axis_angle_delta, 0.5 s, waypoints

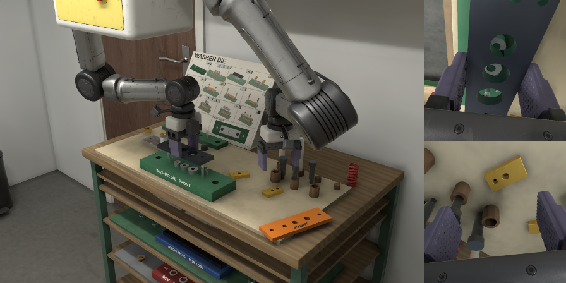R 293 -252 106, 1 0 -100, -84 54 -1, 82. L 175 -4 111, 0 0 -100, 100 -1 0, 56. Base. Camera -620 -875 635, 66 64 -39, 69 -73 -1

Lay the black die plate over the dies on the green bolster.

right position: 0.0 0.0 0.0
left position: 0.0 0.0 -1.2; rotation: 0.84 -0.01 0.55 0.1; gripper: 4.6
base: 0.0 0.0 0.0
